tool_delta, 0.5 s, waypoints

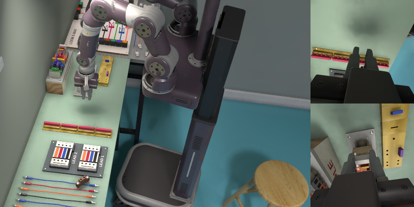R -192 1300 1523, -1 100 0, 100 1 -6, 31. L -164 1256 1222, 0 100 0, 100 0 -7, 15. Base. Camera 1378, 8 72 69, 99 -11 0

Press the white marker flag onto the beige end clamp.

R500500516500500500490 L500501500 B500500500
